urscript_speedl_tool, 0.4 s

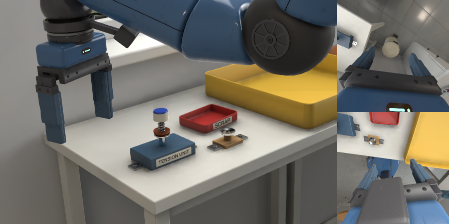R 188 290 1087, 0 100 0, 54 0 84, 94. L -143 294 759, 0 100 0, -54 0 -84, 94. Base. Camera 472, -2 35 94, 100 5 0

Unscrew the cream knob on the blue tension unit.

speedl(in_tool([0.000, 0.000, 0.000, 0.00, 0.00, 0.00]), a=5) # right
rq_move(0) # right
speedl(in_tool([-0.001, 0.000, 0.000, 0.00, 0.00, 0.00]), a=5) # left
rq_move(0) # left
set_base([0.026, -0.013, 0.005])
